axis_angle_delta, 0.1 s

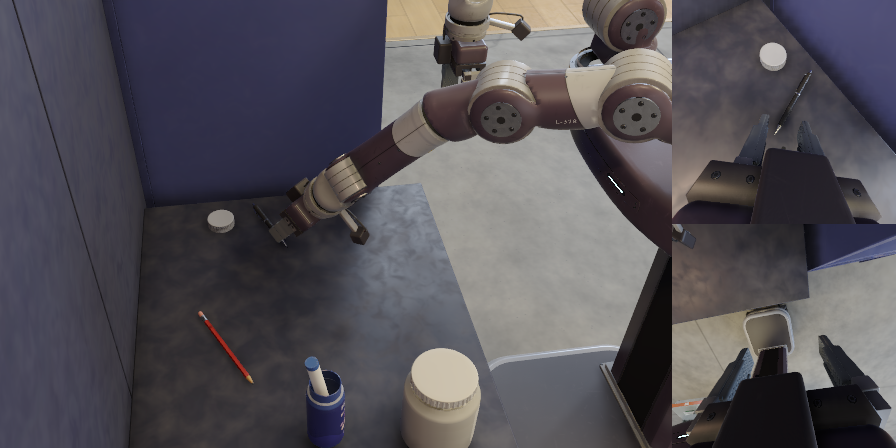R 327 -181 248, 0 0 -100, 0 -100 0, 94. L 631 -126 48, 42 -45 -78, -73 -68 0, 42. Camera 693 880 944, -11 -74 -66, -99 15 0

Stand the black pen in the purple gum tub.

right position: 0.0 0.0 0.0
left position: 0.2 -0.2 -0.3
